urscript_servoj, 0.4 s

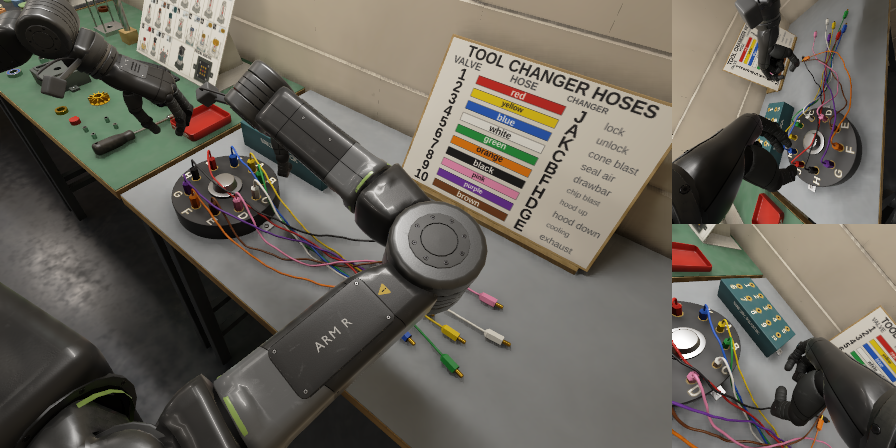R joints 105 25 -82 98 66 -85 65, 540 -37 163, 0 0 -100, 99 13 0, 14, tips 17 26 107, 17 68 108, 6 43 74, -10 40 66, -22 39 60. L joints 114 60 -85 111 99 -67 -7, 478 198 204, 18 9 -98, -55 84 -2, 27, tips 15 -26 124, 24 -68 126, 6 -67 125, -10 -40 66, -21 -39 60. Torso joints 235. Base. Camera 53 -390 645, 60 33 -73, 49 -87 0
servoj([1.8259, 0.4450, -1.4390, 1.7135, 1.1581, -1.4766, 1.1322]) # right
rq_move(217) # right
set_thumb([0.017, 0.026, 0.107]) # right
set_index([0.017, 0.068, 0.108]) # right
set_middle([0.006, 0.043, 0.074]) # right
set_ring([-0.010, 0.040, 0.066]) # right
set_little([-0.022, 0.039, 0.060]) # right
servoj([1.9868, 1.0446, -1.4919, 1.9336, 1.7225, -1.1615, -0.1138]) # left
rq_move(184) # left
set_thumb([0.015, -0.026, 0.124]) # left
set_index([0.024, -0.068, 0.126]) # left
set_middle([0.006, -0.067, 0.125]) # left
set_ring([-0.010, -0.040, 0.066]) # left
set_little([-0.021, -0.039, 0.060]) # left
set_torso([0.235])
set_base([0.000, 0.000, 0.0000])

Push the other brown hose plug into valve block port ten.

servoj([1.7514, 0.4326, -1.3478, 1.7075, 1.1043, -1.5374, 1.0978]) # right
rq_move(218) # right
set_thumb([0.017, 0.027, 0.106]) # right
set_middle([0.007, 0.043, 0.074]) # right
set_ring([-0.010, 0.041, 0.066]) # right
set_little([-0.021, 0.039, 0.059]) # right
servoj([1.8709, 1.0278, -1.3501, 1.9198, 1.6869, -1.2287, -0.1096]) # left
set_index([0.024, -0.068, 0.125]) # left
set_ring([-0.010, -0.040, 0.065]) # left
set_little([-0.022, -0.039, 0.060]) # left
set_torso([0.245])
set_base([0.000, 0.000, 0.0002])
